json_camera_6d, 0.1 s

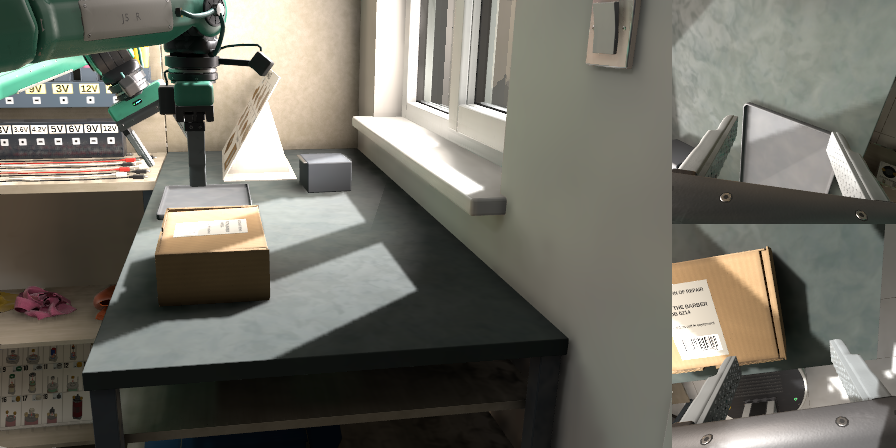R -189 -74 906, -1 96 29, 20 29 -94, 80. L -320 -144 1277, 44 81 37, -88 47 3, 80. Base. Camera 394, 1 -96 -29
{"right": {"position": [-0.189, -0.074, 0.906], "rotation": [0.979, -0.045, 0.200, 0.205, 0.286, -0.936], "gripper": 0.080}, "left": {"position": [-0.320, -0.144, 1.277], "rotation": [0.154, 0.341, -0.927, -0.883, 0.469, 0.026], "gripper": 0.080}, "base": [0.000, 0.000, 0.000]}

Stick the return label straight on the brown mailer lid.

{"done": true}
